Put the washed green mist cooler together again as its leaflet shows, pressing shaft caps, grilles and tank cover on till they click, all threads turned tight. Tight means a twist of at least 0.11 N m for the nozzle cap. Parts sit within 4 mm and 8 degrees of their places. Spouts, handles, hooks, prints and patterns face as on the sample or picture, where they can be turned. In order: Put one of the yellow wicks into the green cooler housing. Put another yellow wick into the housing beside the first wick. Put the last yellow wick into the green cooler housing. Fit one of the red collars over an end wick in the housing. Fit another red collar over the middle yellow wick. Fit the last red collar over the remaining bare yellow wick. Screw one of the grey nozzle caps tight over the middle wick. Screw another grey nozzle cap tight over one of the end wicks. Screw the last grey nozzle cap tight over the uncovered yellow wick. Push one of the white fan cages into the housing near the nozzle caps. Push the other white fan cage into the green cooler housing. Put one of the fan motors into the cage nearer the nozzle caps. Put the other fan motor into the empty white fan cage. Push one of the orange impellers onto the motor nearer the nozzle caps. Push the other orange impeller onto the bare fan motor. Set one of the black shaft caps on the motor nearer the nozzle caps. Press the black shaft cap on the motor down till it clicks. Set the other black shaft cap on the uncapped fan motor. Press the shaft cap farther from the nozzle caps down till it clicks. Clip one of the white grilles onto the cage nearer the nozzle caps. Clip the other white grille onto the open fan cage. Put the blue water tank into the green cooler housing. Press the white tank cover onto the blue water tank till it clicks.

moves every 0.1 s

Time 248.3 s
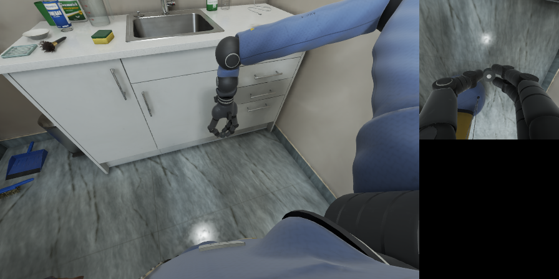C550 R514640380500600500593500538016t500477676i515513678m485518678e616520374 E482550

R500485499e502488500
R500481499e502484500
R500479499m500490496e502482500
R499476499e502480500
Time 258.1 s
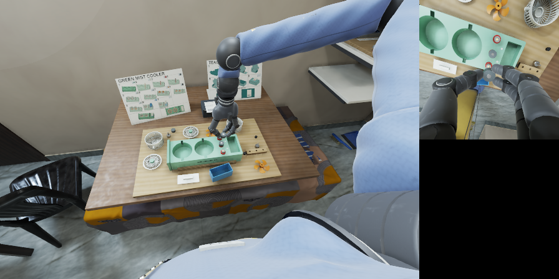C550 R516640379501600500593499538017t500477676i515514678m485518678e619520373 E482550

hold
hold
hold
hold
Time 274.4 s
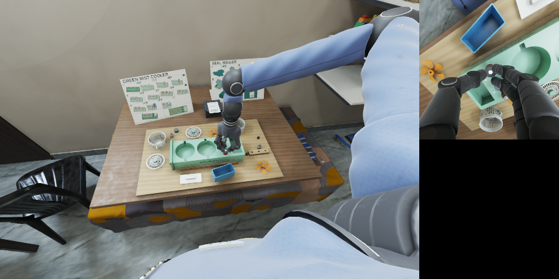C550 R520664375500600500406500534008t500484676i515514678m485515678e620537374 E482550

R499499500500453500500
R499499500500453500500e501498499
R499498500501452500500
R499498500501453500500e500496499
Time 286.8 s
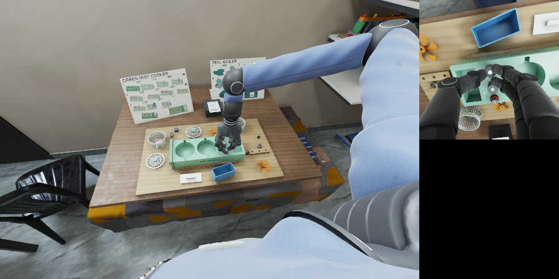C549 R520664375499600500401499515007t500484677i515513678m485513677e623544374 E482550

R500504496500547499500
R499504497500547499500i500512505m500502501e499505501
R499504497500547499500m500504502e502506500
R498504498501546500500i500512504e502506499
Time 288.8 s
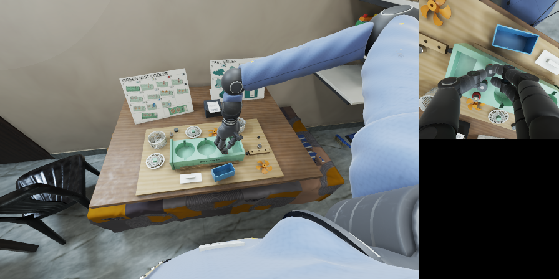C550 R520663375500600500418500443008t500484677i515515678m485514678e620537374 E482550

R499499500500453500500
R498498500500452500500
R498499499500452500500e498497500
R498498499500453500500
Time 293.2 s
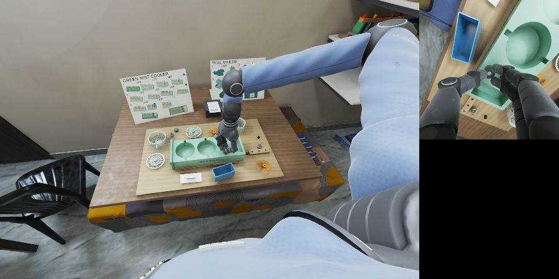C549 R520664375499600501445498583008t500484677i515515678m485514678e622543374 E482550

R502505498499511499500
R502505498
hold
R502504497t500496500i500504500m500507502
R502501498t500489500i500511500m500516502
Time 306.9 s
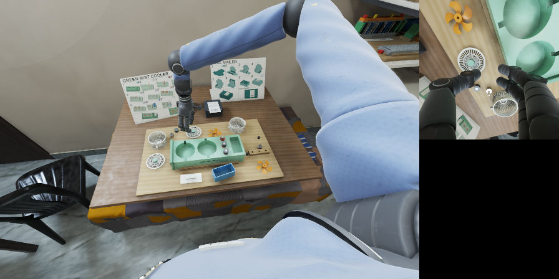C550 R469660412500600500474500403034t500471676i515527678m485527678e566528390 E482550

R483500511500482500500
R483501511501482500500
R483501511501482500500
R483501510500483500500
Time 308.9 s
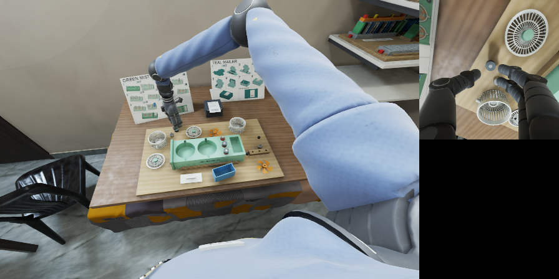C550 R443676430500600500561500421034t500471676i515527678m485527678e530535389 E482550

hold
hold
R501502500
R502507500
R502514500
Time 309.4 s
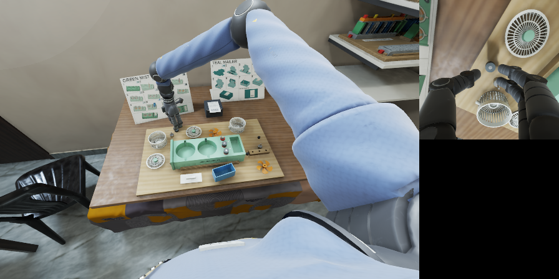C550 R444677431500600500561500421034t500471676i515527678m485527678e530536389 E482550

R502518501
R501517500
R500514499
R499509498
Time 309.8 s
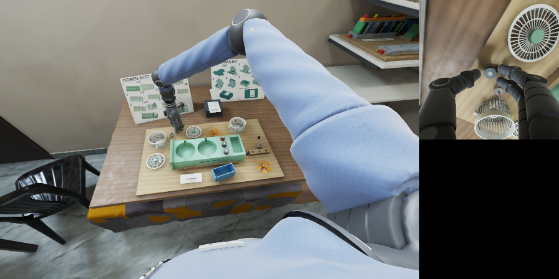C550 R444686431500600500561500421034t500471676i515527678m485527678e529542390 E482550

R500505499e500514501
R500502499
hold
hold
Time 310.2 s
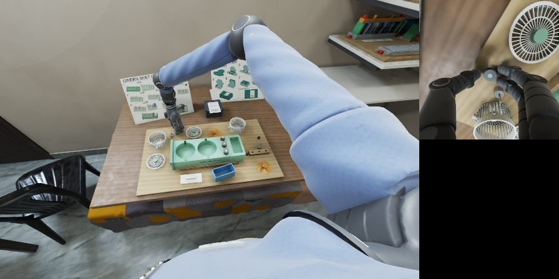C550 R444688431500600500561500421033t500471676i515527678m485527678e530545390 E482550

Rt500503500i500496500m500496500
Rt500504500i500495500m500495500
hold
Rt500504500i500495500m500494499
Rt500504500i500495500m500494499
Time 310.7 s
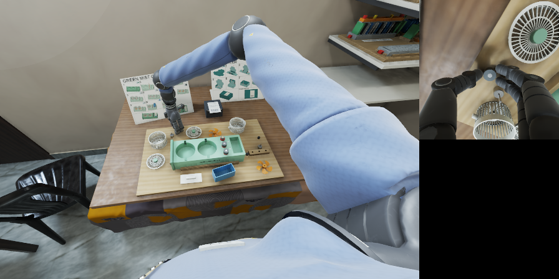C550 R444688431500600500561500421026t500475676i515522678m485525679e529545390 E482550

Rt500504500i500495500m500494499
Rt500504500i500495500m500495500
Rt500499500i500499500m500499500
Rt500503499i500496499m500498499
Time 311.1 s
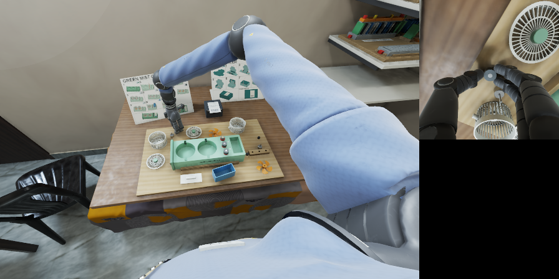C550 R444688431500600500561500421020t500478677i515519678m485521678e530545390 E482550

Rt500508497i500493497m500495498
Rt500512496i500491497m500492498
Rm500493497
Rm500492497
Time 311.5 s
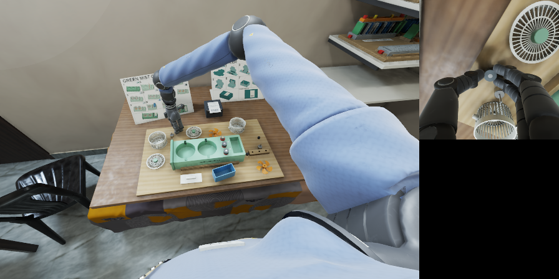C550 R444688431500600500561500421017t500479676i515518678m485520678e530545390 E482550

R500494499
R501488498i500492497
R507479495500498500500
R516474491500495500500
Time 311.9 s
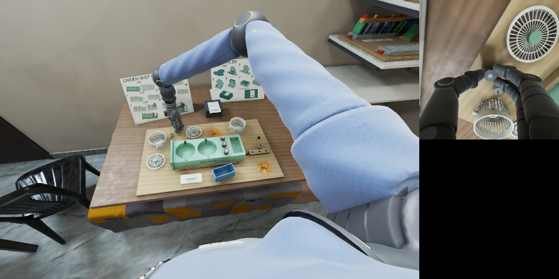C550 R446684430500600500562500421017t500479676i515518677m485520677e532541390 E482550

R526474487500490500500
R533477483500485500500
R536482482499483500500
R537485482499482499500e540492500
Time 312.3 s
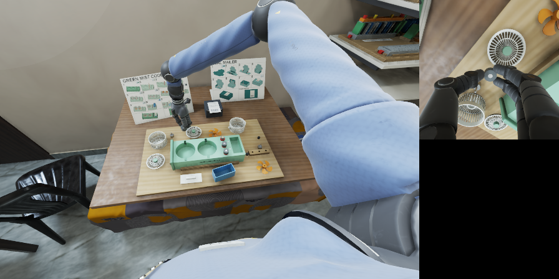C550 R459674425499600501576501435017t500479676i515517677m485520677e547530391 E482550

R536487482499482499500e540498500
R537489482499482499500e538492498
R537488482499482500500e533486496
R538490481499482500500e534489495
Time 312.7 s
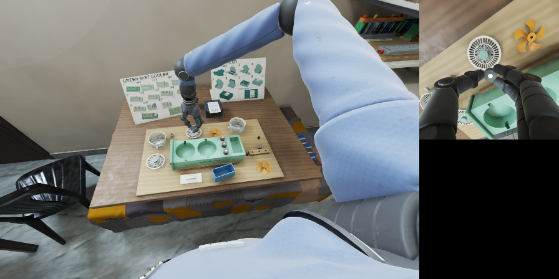C550 R475669417500600500591500458017t500479676i515517677m485520677e565526389 E482550

R538491481500483499500e541500495
R538491482500483499500e543504494
R538492482499482500500
R538491482499482500500e543501490
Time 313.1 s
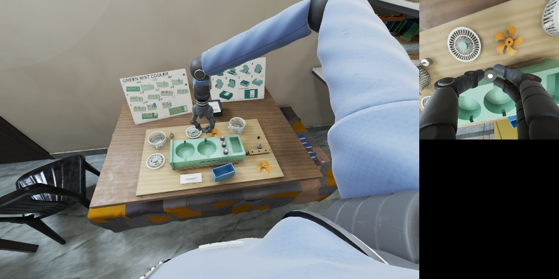C550 R492666410499600501599501484017t500479676i515517677m485520677e583524386 E482550

R537491481499482499500e543507490
R537492481499483499500
R534493483500487499500
R530495485500492499500
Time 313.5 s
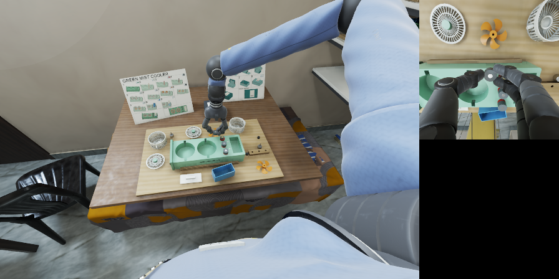C550 R508663403500600500600500508017t500479676i515517677m485520677e601524381 E482550

R523497488499495499500
R516499491e519509494
R508501495e515516497
R503503498500500500500e509516499
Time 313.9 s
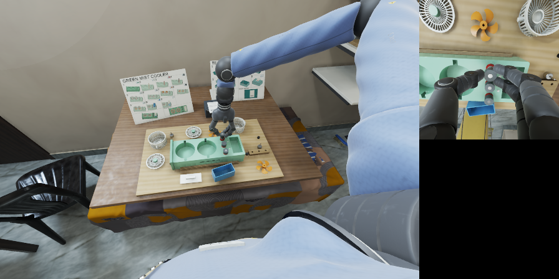C550 R515663399500600500599500513017t500479676i515517677m485520677e609526378 E482550

R500502499e504510500
hold
hold
hold
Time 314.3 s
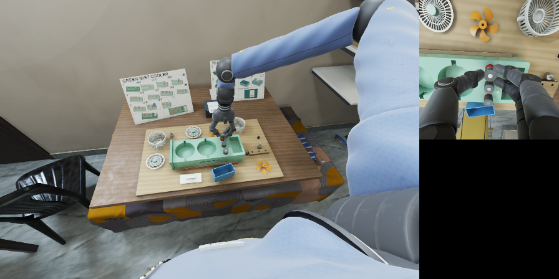C550 R516664399500600500599500513017t500479676i515517677m485520677e610529378 E482550

hold
R499501499
R498504500
R499506499
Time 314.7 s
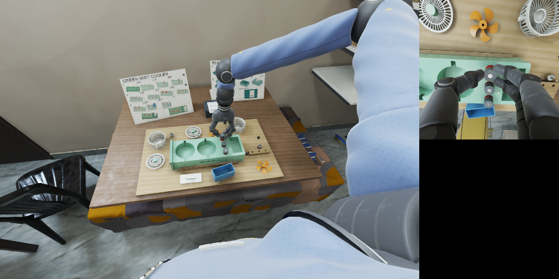C550 R515665399500600500599500513017t500479676i515517677m485520677e609529378 E482550

R499505499
R499504498
R499503498
hold
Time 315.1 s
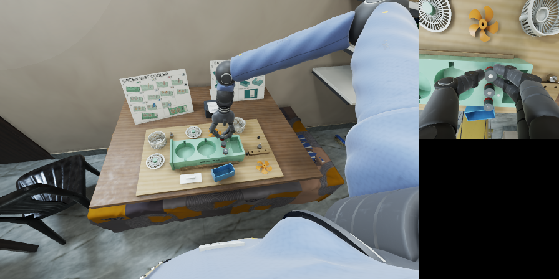C550 R515667399500600500599500513016t500480676i515517677m485520677e609531379 E482550

R499500498
hold
hold
hold
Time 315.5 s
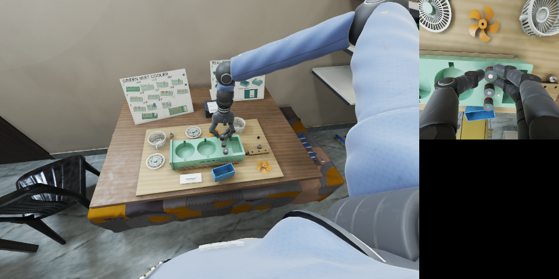C550 R515667399500600500599500513016t500480676i515517677m485520677e609531379 E482550

R500500499500511500500
R500500499500524500500
R500500499500537500500
R500500499500545500500e502510500
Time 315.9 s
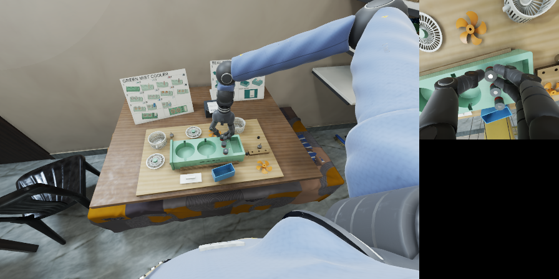C550 R516667400500600500596500472016t500480676i515517677m485520677e611533379 E482550

R500500499500549500500
R500500498500549500500
R500500498500550500500e504510499
R500500498500550499500
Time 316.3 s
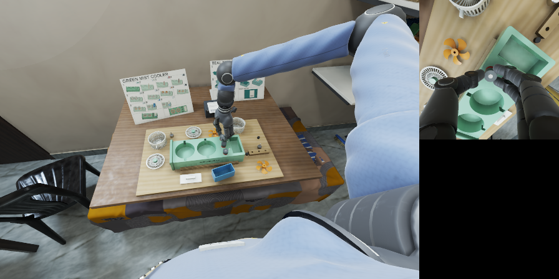C550 R516667400500600500553500415016t500480676i515517677m485520677e612537378 E482550

R500500498500550499500i500493498m500491497
R500500498500550500500e506511498
R500500498500549500500
R499500497500549500500
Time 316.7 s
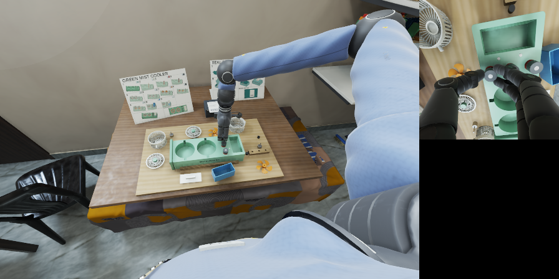C550 R517666400500600500482500402016t500480676i515517677m485520677e614539378 E482550

R499500497500550500500e504509499
R499500498500549500500
R499500498500549500500
R499500498500548500500e502510499
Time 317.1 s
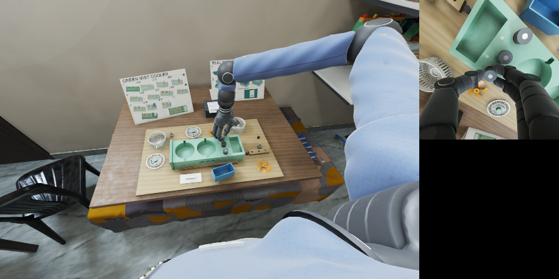C550 R517667399500600500421500438016t500480676i515517677m485520677e615544377 E482550

R499500498500547500500
R498500498500548500500
R498500498500548500500e502508499
R498500498500548500500
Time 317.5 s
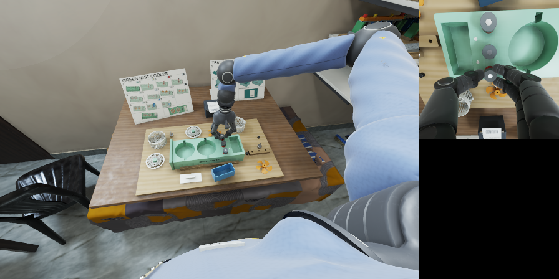C549 R517667399500600500400500496016t500479676i515517677m485520677e616546377 E482550

R498500498500548500500
R498500499500548500500e501507500
R498500499500547500500
R498500499501547500500
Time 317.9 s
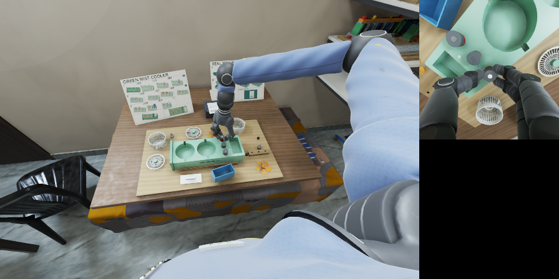C549 R516669399500600500427500568016t500479676i515516677m485519677e616550377 E482550

R499500499501548500500t500511496i500495499m500493498e503509499
R499500499500548500500
R498500499500542500500
R499500499500525500500
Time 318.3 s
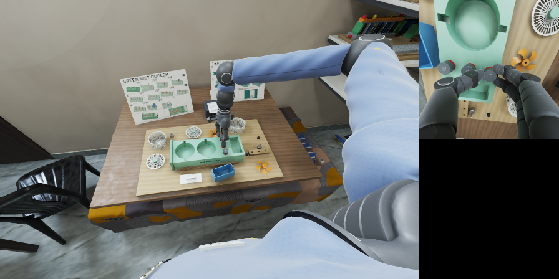C550 R516668399500600500477500597016t500479676i515516678m485520677e617553377 E482550

hold
hold
hold
Rt500507498i500496499m500494499e499493501
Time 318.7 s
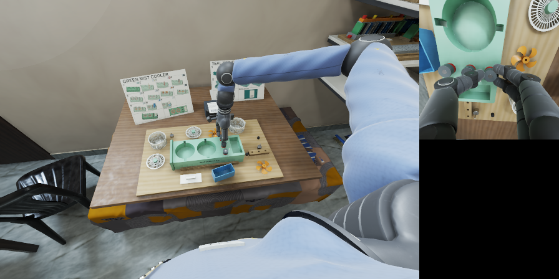C550 R516668398500600500484500599016t500480676i515516678m485520677e617554377 E482550

R500500499500499500500t500502500i500499500m500498500
Rt500499500i500501500m500501500e497490501
R500499499500499499500t500498500i500502500m500502500
R500495499501498499500e498486501
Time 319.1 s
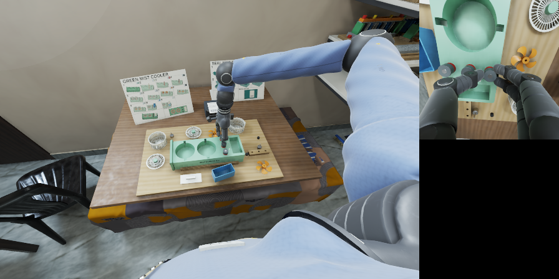C550 R516668398500600500482500598019t500479676i515518678m485522678e616550377 E482550

R500490498e499482500
R501486498500499500500e500481499
R500486498500497500500m500499500e501483499
R500492499500488500500i500503500e501490499
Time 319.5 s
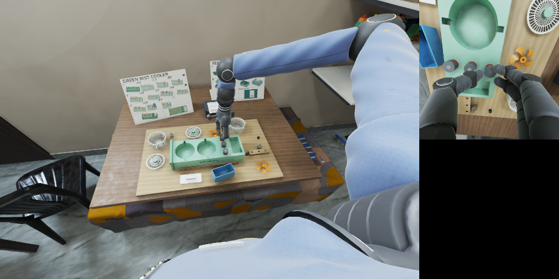C550 R516663398500600501477499597021t500477676i515519678m485522678e615541377 E482550

R500497499499477500500m500499500e502496499
R500498500500465500500t500499500i500503500m500501500
R501498500500457500500e501495499
R501499499500453500500
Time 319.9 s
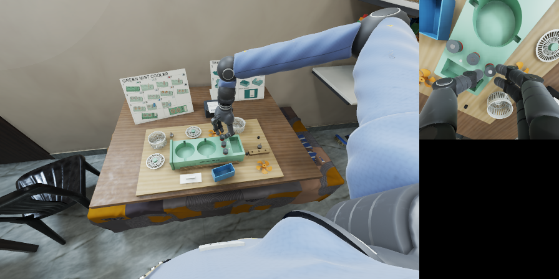C550 R517662398500600500436500577023t500476676i515522678m485522678e615538377 E482550

R500498499500452500500e498494500
R500498500500451499500
R499498501500451500500e496494501
R499499500500453500500
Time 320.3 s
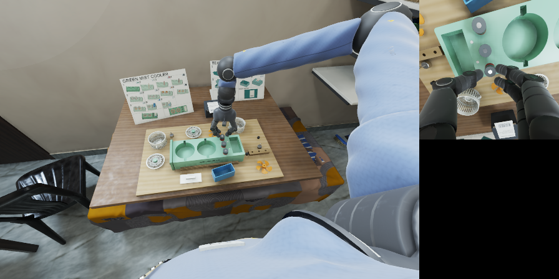C550 R517663399500600500400500506024t500476676i515522678m485522678e614536377 E482550

R499499500500454500500e499494500
R499499499500455500500e500500500
R499498500500454500500
R499499500500452500500
